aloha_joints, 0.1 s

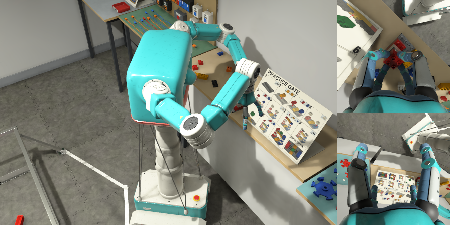R joints 86 75 -50 111 -68 110 142, 384 -294 409, -1 0 -100, -15 99 0, 126, tips 0 -73 123, 72 0 123, 0 72 123, -72 0 123. L joints 56 50 -69 113 -111 84 -74, 383 199 75, -1 -1 -100, -83 -56 1, 25, tips 0 19 122, 19 0 122, 0 -20 122, -19 0 122. Torso joints 502. Base. Camera 329 -1361 1375, -16 72 -67, 98 18 -5
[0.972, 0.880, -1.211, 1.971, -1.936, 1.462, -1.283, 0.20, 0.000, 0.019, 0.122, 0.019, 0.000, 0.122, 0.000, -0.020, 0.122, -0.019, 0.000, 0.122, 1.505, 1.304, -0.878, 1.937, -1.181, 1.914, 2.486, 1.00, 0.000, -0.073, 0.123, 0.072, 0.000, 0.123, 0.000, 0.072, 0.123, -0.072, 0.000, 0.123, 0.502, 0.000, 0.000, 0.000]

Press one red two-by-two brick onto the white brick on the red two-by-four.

[0.963, 0.873, -1.216, 1.962, -1.939, 1.453, -1.288, 0.08, 0.000, -0.004, 0.109, -0.013, 0.000, 0.100, 0.000, 0.011, 0.102, 0.013, 0.000, 0.100, 1.505, 1.304, -0.878, 1.937, -1.181, 1.914, 2.486, 1.00, 0.000, -0.073, 0.123, 0.072, 0.000, 0.123, 0.000, 0.072, 0.123, -0.072, 0.000, 0.123, 0.502, 0.000, 0.000, 0.000]
